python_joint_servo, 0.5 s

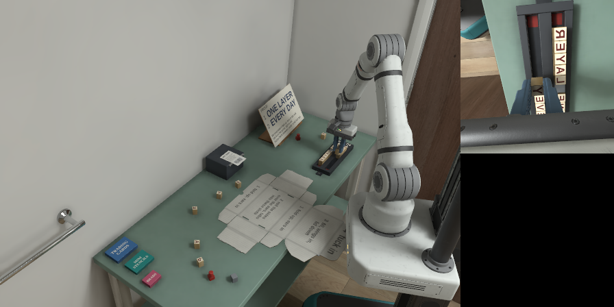R joints 73 34 116 0 30 -138, 198 -451 69, 0 1 -100, 91 -42 -1, 17. Torso joints 516. Base. Camera 365 1089 1123, 15 -79 -59, -98 -19 1
arm.servo_j([1.274, 0.601, 2.021, -0.001, 0.529, -2.409])
arm.gripper.move(0.017)
torso.move(0.516)
base.move(0.000, 0.000, 0.000)

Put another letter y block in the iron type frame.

arm.servo_j([1.274, 0.642, 2.021, -0.001, 0.490, -2.406])
arm.gripper.move(0.000)
